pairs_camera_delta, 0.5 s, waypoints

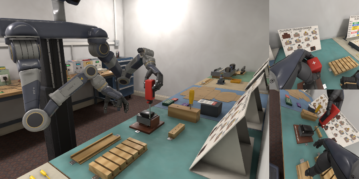R -99 108 915, 1 97 26, 99 -4 12, 88, tips 15 -5 124, 24 98 125, 6 99 126, -10 41 66, -21 39 59. L 83 -14 939, -35 91 -23, -79 -15 60, 36, tips 16 -19 124, 21 -70 125, 4 -69 125, -12 -67 122, -28 -66 109. Base. Camera 479, -2 -97 -25

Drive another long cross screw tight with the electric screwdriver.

R: position x=+0 y=+0 z=+0 grip=+1 thumb thumb_x=+0 thumb_y=-1 thumb_z=+0 index index_x=+0 index_y=+0 index_z=+0 middle middle_x=+0 middle_y=+0 middle_z=+0 ring ring_x=+0 ring_y=+0 ring_z=+0 little little_x=+1 little_y=+0 little_z=+0 | L: position x=+0 y=-4 z=-1 rotation rx=-0.1 ry=-10.4 rz=-2.5 grip=-15 thumb thumb_x=-9 thumb_y=-34 thumb_z=-12 index index_x=+0 index_y=+18 index_z=-5 middle middle_x=+1 middle_y=+9 middle_z=-3 ring ring_x=+0 ring_y=+8 ring_z=-4 little little_x=+0 little_y=-1 little_z=+0 | base forward=+0 left=+0 turn_left=+0.0
